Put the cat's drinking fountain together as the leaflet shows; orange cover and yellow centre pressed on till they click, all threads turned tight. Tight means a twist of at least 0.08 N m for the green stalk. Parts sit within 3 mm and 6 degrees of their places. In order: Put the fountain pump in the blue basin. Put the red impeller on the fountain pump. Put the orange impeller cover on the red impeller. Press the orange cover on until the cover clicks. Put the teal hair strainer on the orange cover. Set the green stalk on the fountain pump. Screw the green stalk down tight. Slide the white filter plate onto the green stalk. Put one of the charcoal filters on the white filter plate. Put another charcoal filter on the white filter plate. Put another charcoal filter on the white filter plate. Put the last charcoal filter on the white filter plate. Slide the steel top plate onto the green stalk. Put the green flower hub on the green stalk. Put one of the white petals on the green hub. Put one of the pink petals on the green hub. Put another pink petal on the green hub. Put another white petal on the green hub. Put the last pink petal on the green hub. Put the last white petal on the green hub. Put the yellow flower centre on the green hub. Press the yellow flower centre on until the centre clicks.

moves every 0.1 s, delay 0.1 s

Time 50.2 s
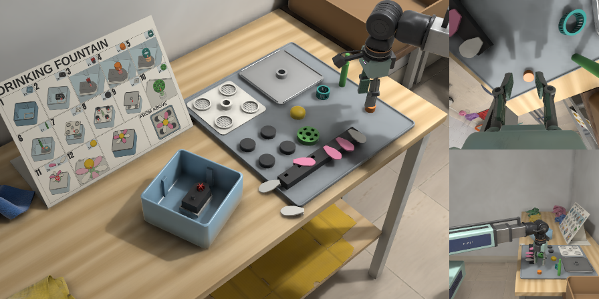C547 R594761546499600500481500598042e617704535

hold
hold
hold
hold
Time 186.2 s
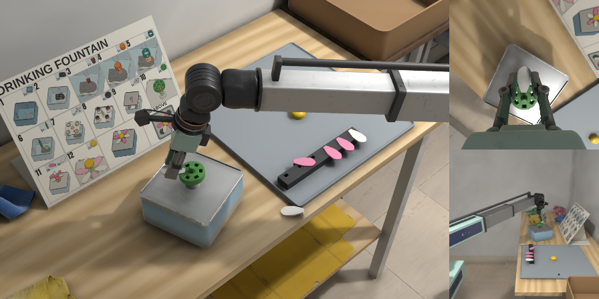C547 R474741466469595500495499600026e517689467

hold
hold
hold
R502488500
R506476501500500498500
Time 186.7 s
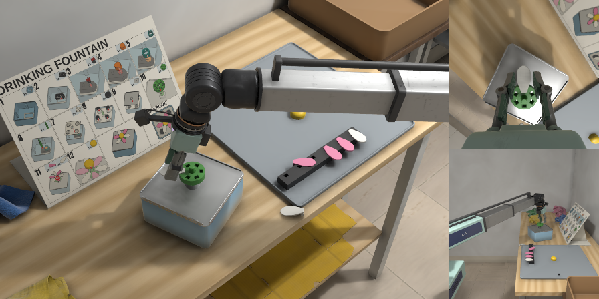C547 R474741466469595500495499600033e517689467

R519470506500501495500
R533474512500501492500
R548488519500502492500
R558502522500502492500
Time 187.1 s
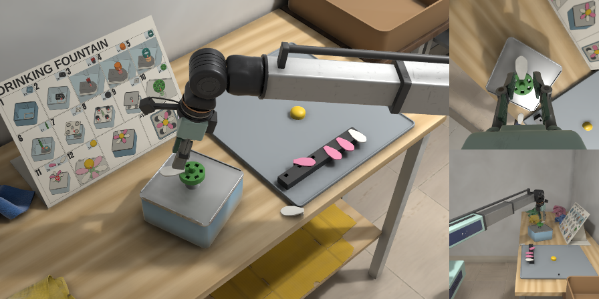C547 R480733468474596500495499600033e519682468

R563514524500502493500
R564521525499502493500
R564523526499502494500
R565524526499502493500
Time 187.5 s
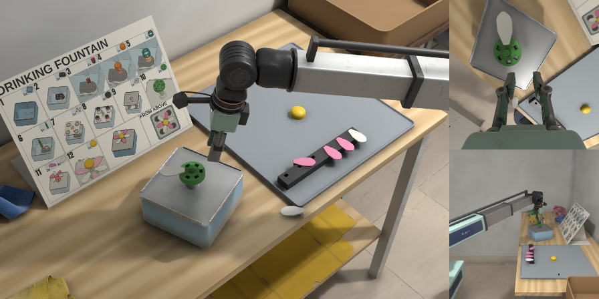C547 R499736475481598500497499600033e533683474

R565524525500502493500
R565524525500503493503
R564524526500503493500
R564524525500503493500
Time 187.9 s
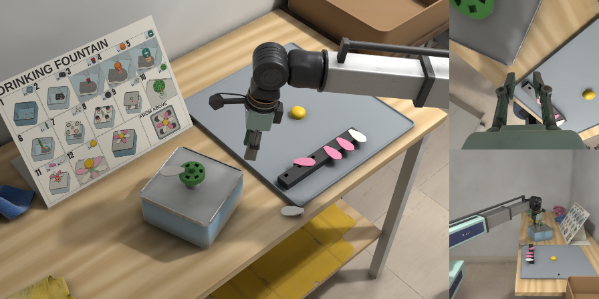C547 R519744483488599500500500600034e549689482

R564524525500502493500
R564525525500502493500
R562525524500502493500
R557526522500502493500
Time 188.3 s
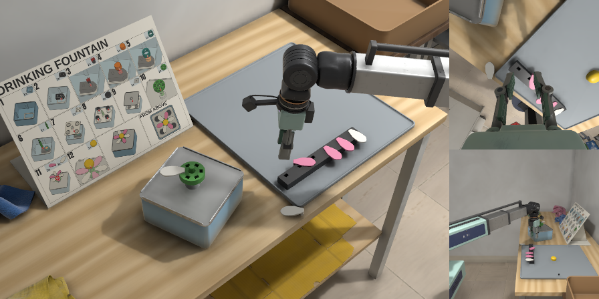C547 R538751491494600500502500600036e564695488

R542525517
R526522510
R512515505
R505509502
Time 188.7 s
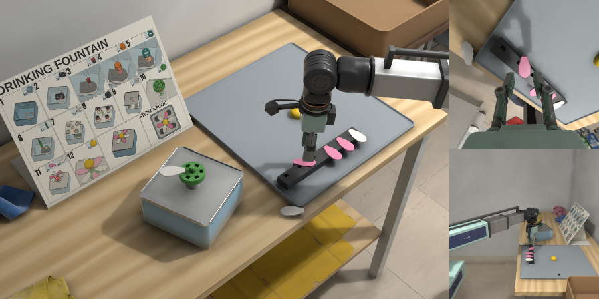C547 R551759496499600500504500600036e576702493

hold
hold
hold
R500508500500501500500
R501515499
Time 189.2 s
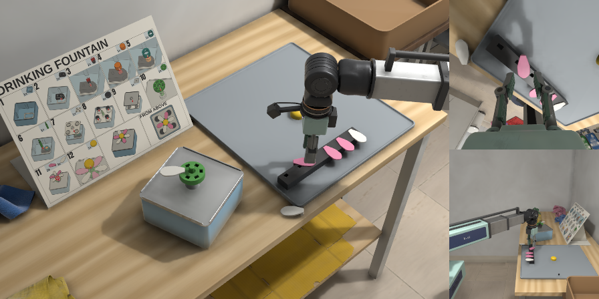C547 R552760496500600500504500600036e577704494

R501520499
R500519499
R500513500
hold
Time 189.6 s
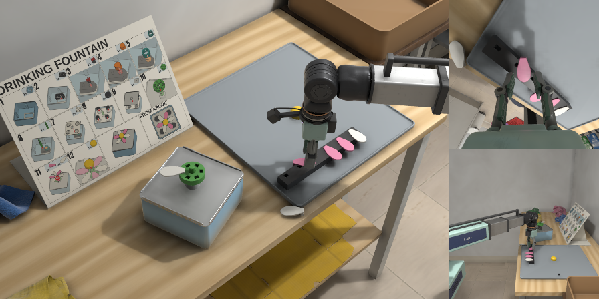C547 R552766496500600500505500600036e577709493

hold
R500501500500500500464
hold
hold
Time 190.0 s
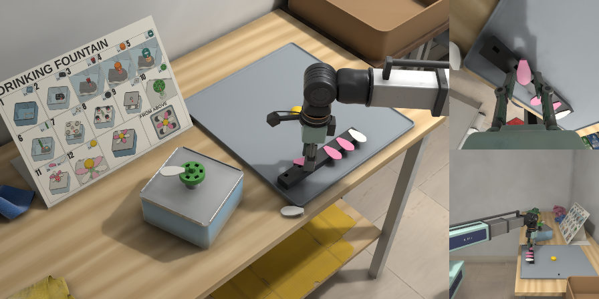C547 R552767496500600500505500600035e577709493

hold
hold
hold
R500486500
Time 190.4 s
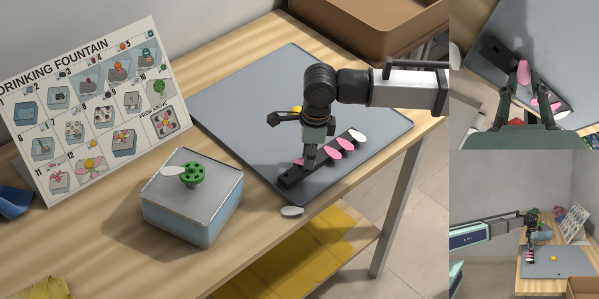C547 R552767496500600500505500600026e577709493

R498471499
R490455495
R479448488500499499500
R463451480
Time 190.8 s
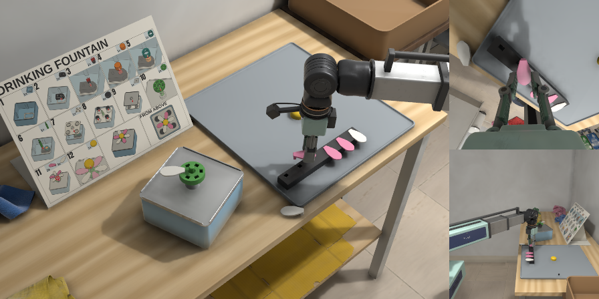C547 R551758495500600500505500600026e576704493

R450459473500498500500
R441466468500498500500
R437469466500497500500
R436471465
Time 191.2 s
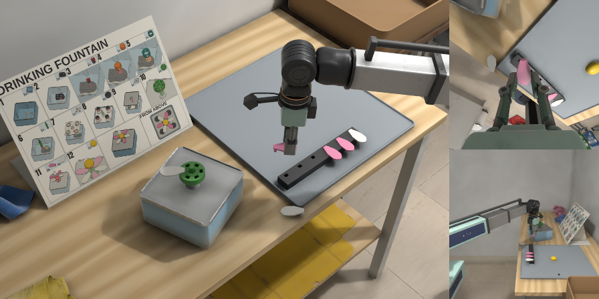C547 R534744486500600500502500600026e558690485

R435471465500497500500
R435472465
R435473464500497501500
R436479465
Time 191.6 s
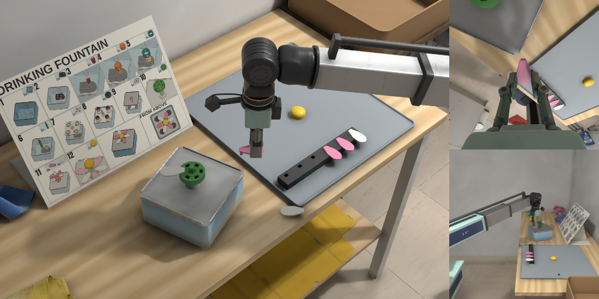C547 R516736477501600501500499600026e543684478

R440487467499498501500
R455500476
R472510485
R487512492500499500500
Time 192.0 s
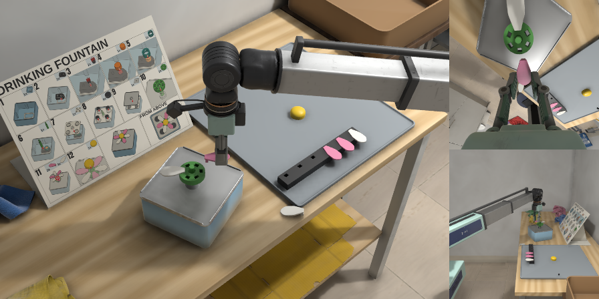C547 R498734467500600500498500600026e523680468

hold
hold
hold
hold
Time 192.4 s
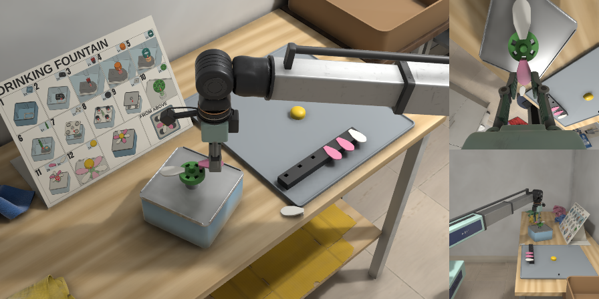C547 R497736466500600500497500600026e522682467

hold
R501503501
R501505501
R501507501500500501500
R501507501
R501508501
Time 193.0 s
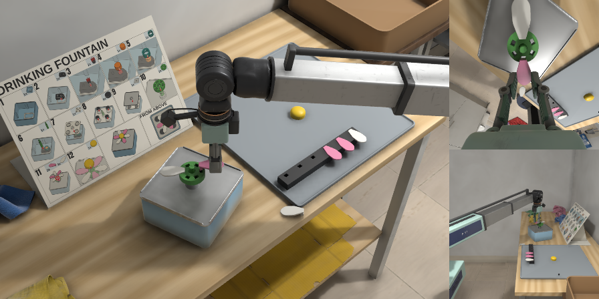C547 R497737466500600500497500600026e522683467

R500508500
R500508500
R500508500
R500507500
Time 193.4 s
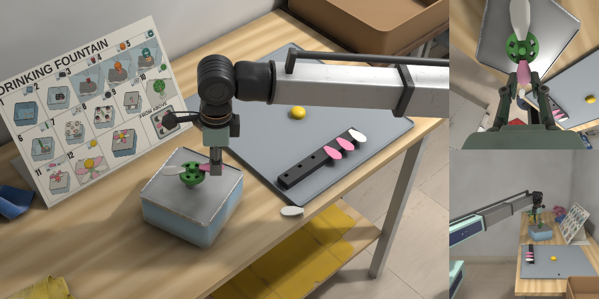C547 R497739466499600500497500600026e523685468

hold
hold
hold
hold
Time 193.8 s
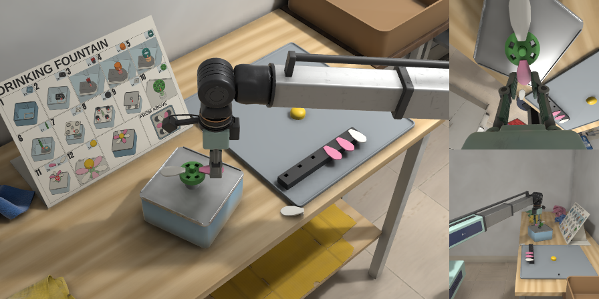C547 R497741466499600500497500600026e523686468

R500500500500500500510
R500500500500500500507
hold
hold
hold
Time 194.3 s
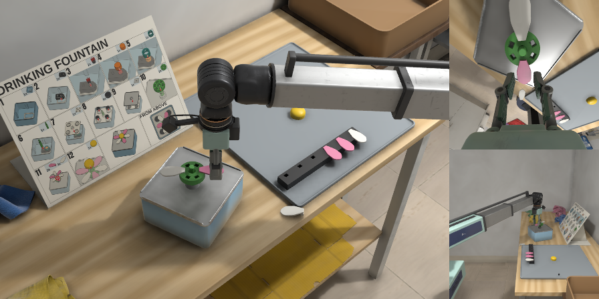C547 R497741466499600500497500600033e523687468

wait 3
R503488501
R508478504500502500500
R523478512500508500500
R539487520500515500500
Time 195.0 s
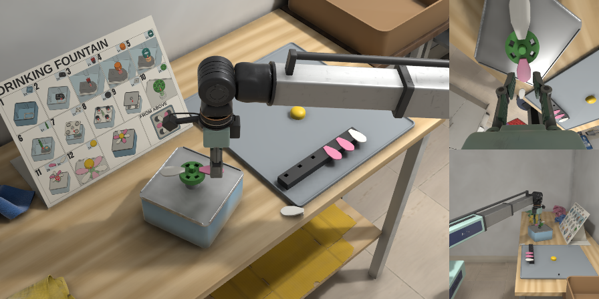C547 R498739466499600500498500600033e523684468

R554502527499520500500
R562513530499522499500
R565519532500523499500
R566522533500524499500
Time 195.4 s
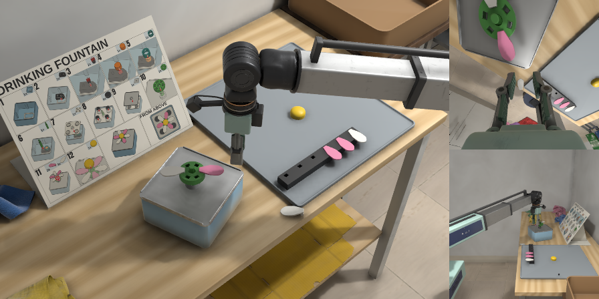C547 R512737473499600500515500599033e537683474

R566523533500524500500
R567523533500524500500
R566523533500524500500
R566523533500524499500
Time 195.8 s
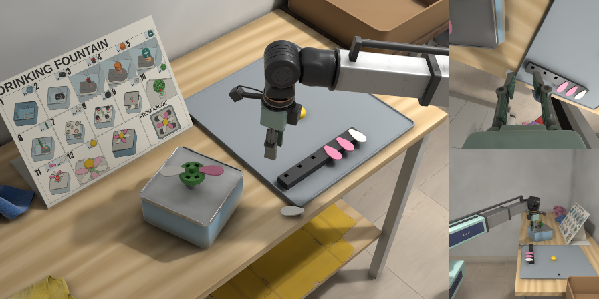C547 R532743484499600500539501592033e557689483

R566523533500524499500
R566523533500524499500
R565524532501523500500
R560525529501522500500
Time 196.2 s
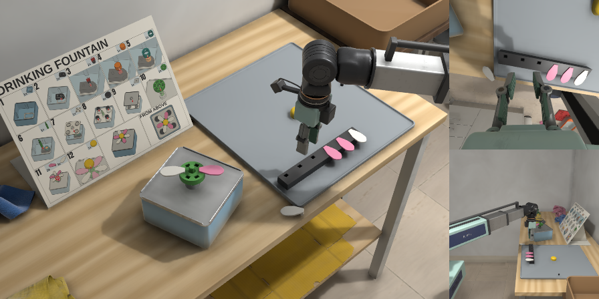C547 R552751494500600499561501579033e577696492

R545525522501516500500
R529522514500510499500
R514515507500505500500
R505509503
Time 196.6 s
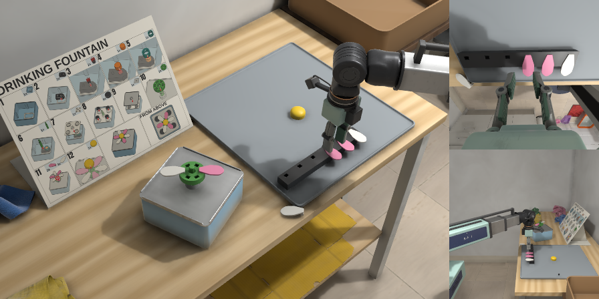C547 R567758502500600500575500566033e592702498

hold
hold
hold
hold
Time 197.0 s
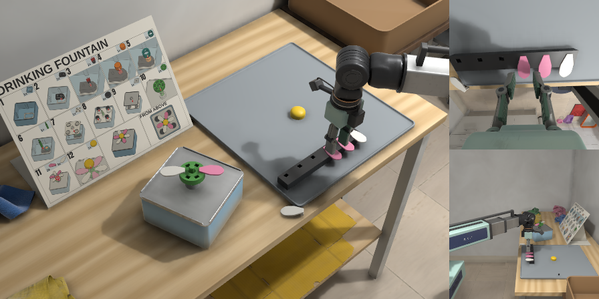C547 R569760502500600500577500564033e593704499

R501506499500500499500
R501512499
R501515499
R500514499
R500512499
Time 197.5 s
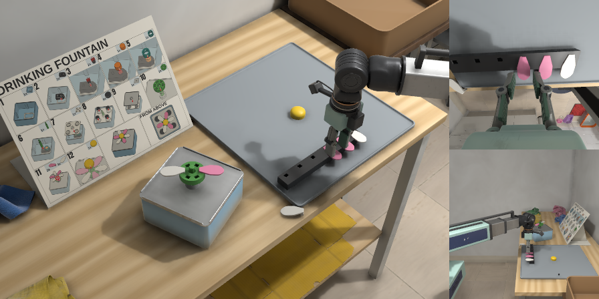C547 R569763502500600500577500564033e593706498

R500511499
hold
R500504500
hold
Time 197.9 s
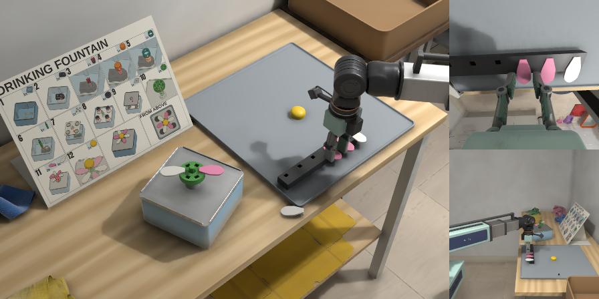C547 R569766502500600500577500564033e593709498

hold
hold
R500500500500500500467
hold
hold
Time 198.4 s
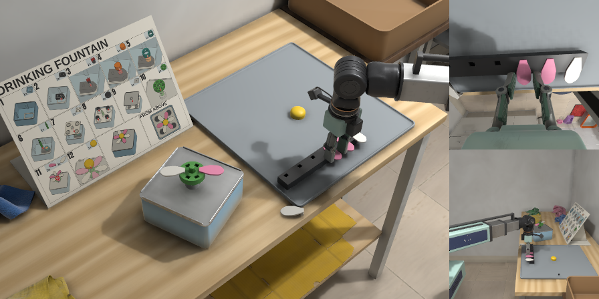C547 R569767502500600500577500564032e593709498

hold
hold
hold
R500486500
R499472499
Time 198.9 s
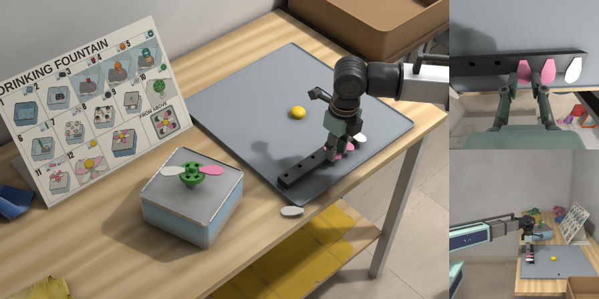C547 R569767502500600500577500564026e593709498

R491456495500504500500
R480449490500508500500
R464452481500514500500
R451459475500518500500
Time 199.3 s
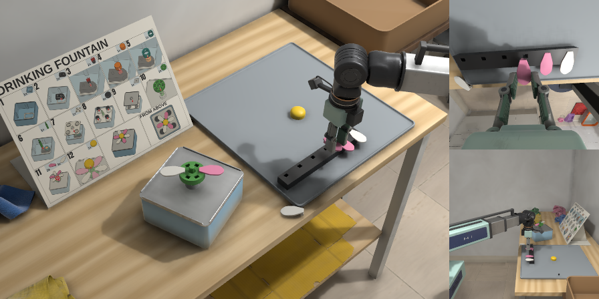C547 R566754500500600500579500561026e589697496

R442466470500522500500
R437469467500523500500
R436471466500524500500
R435471466500524500500
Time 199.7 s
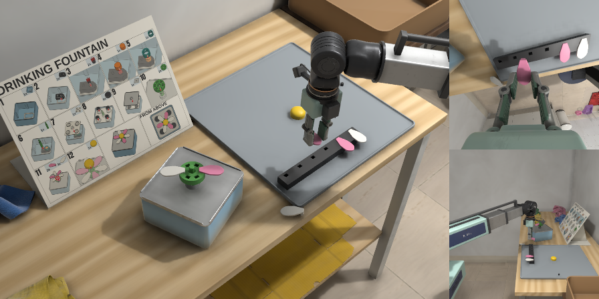C547 R551744493501600500590499545026e575690491

R435472466499525500500
R435472466499525501500
R436472466500525501500
R436471466500524500500
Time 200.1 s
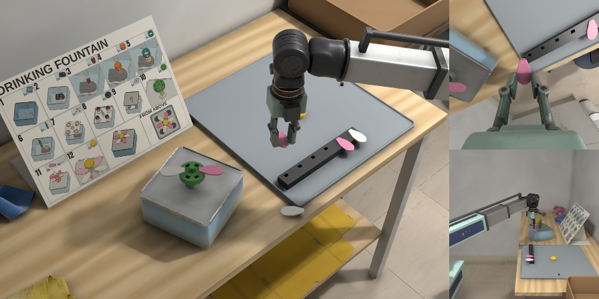C547 R531736482501600500598499520026e555682482

R436472466500524500500
R435472466500524500500
R435473466500524500500
R435474466500523501500
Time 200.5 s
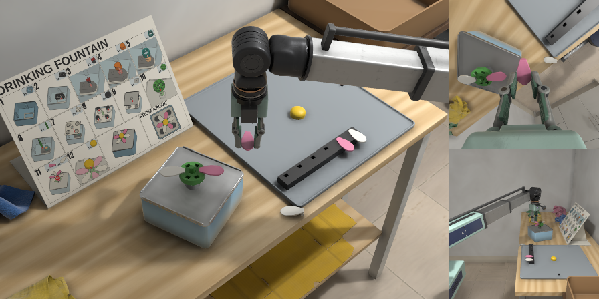C547 R512727472501600500600499494026e536674473

R436478467500524501500
R438485468500524501500
R445498471500523500500
R453512475500520500500
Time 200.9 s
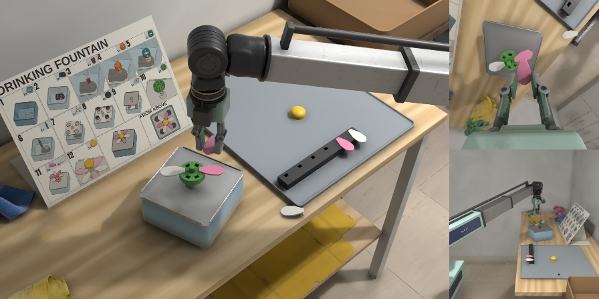C547 R490719460500600500594500466026e512667461

R467529482
R480541490
R490542495
R496537498
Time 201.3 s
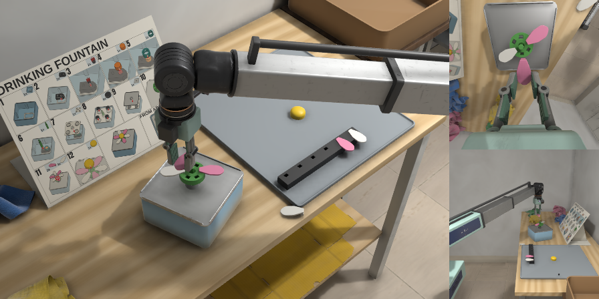C547 R480726455501600500589499454026e504673457

R499523499
hold
R500505500
hold
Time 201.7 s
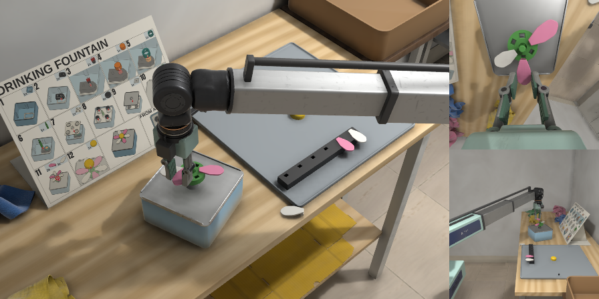C547 R479735455500600500588500453026e503681457

hold
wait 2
R500502500
R500504500
R500507501
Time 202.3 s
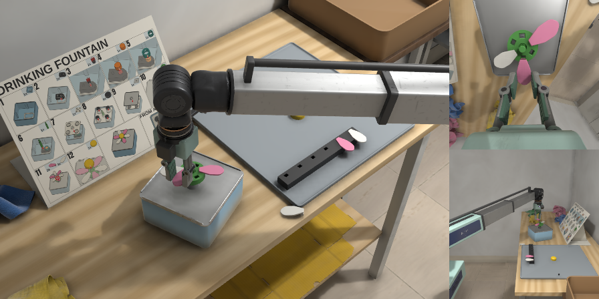C547 R479736455500600500588500453026e503682457

R500508501
R500508501
R500508500
R500508500
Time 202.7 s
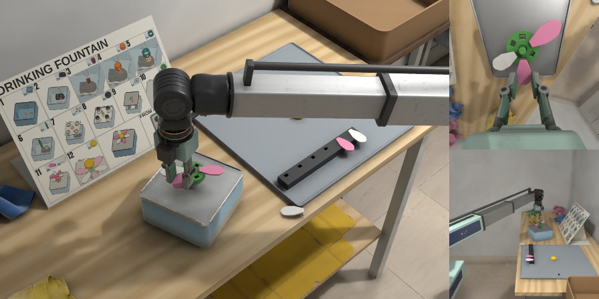C547 R479738455500600500588500453026e503683457

R500508500
R500507500
hold
hold
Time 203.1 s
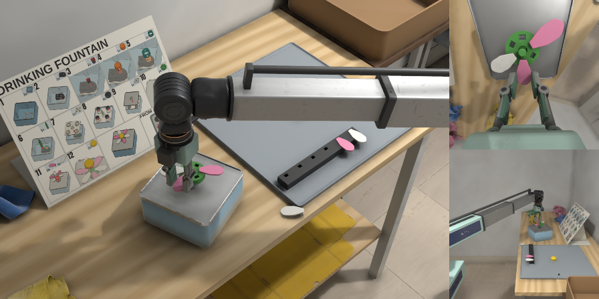C547 R479740455500600500588500453026e504686457

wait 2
R500501500499500500510
R500501500499500500507
hold
R500500500
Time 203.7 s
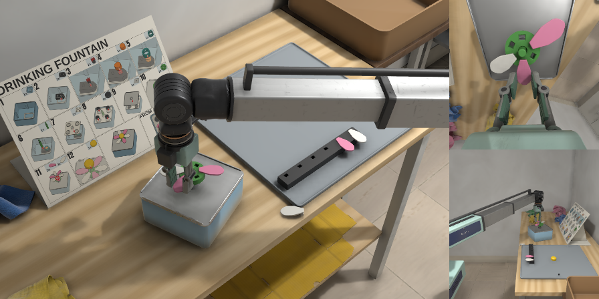C547 R479741455500600500588499453027e504686457

hold
hold
R501487501
R505475503
R518469511500494500500
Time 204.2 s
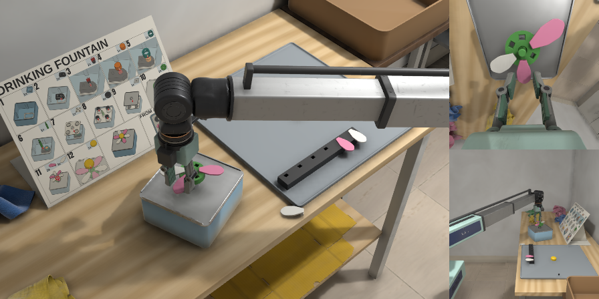C547 R479739455500600499588499453033e504686458

R534472519500488500500
R549484528500483500500
R558496533500481500500
R562507536500481500500
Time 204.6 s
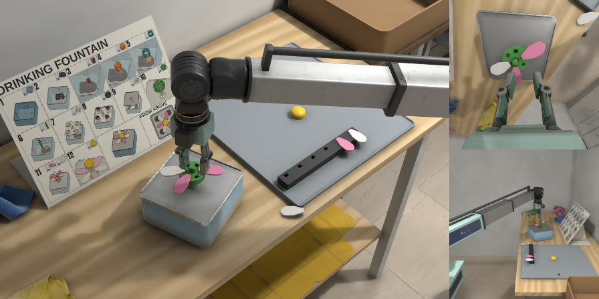C547 R489732461500600499593499464033e511678462

R564513536500481500500
R564516537501480500500
R564517537501480500500
R564517537501479500500
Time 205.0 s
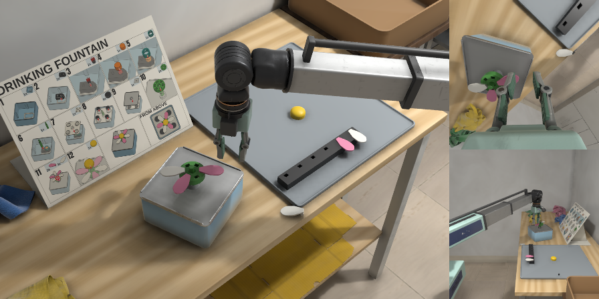C547 R511736473500600500599500487033e535682474

R564517537500480500500
R565517537500479500500
R565517536500479500500
R565517537500479500500
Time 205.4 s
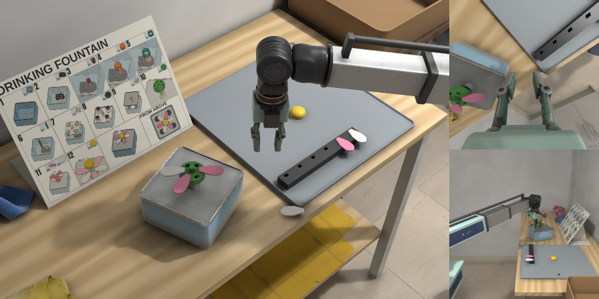C547 R528741483500600500600500506033e550686482

R564517537500480500500
R564517537500480499500
R564517536500480499500
R564517536501479500500
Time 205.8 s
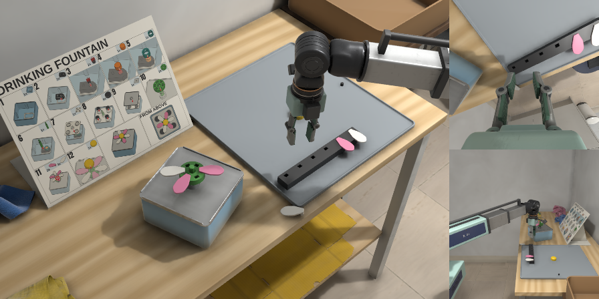C547 R547746495500600499596500527033e570691492

R565518537501479500500
R565518537501479500500
R564518537500480500500
R562518535500480500500
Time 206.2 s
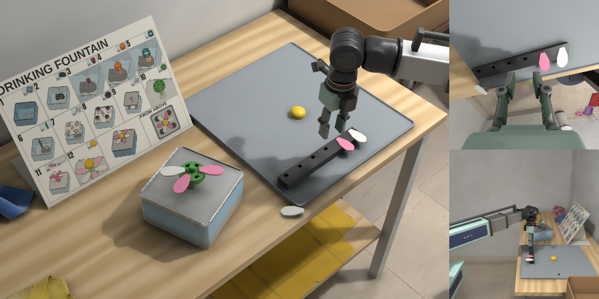C547 R567751506500600500588500548033e589696501

R557519532500482500500
R544520524501486499500
R528520516
R513515508
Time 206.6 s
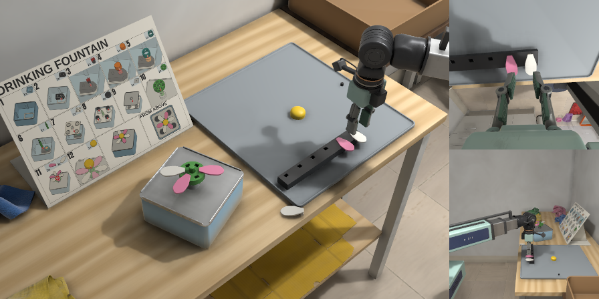C547 R584757516500600500578501563033e607701509

R505509503500498500500
hold
hold
hold
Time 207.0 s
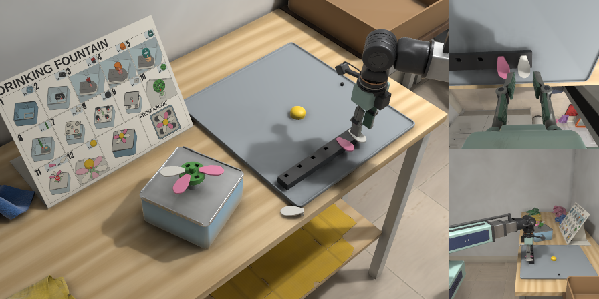C547 R586760517500600500576500565033e610704510

R500500500
R500501500
R500507500500501500500
R501513500
R501515499
R500514499
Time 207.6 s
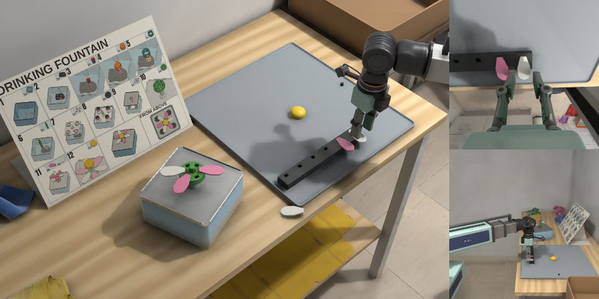C547 R586762517500600500576500564033e610705510

R500512500
R500510500
R500507500
hold
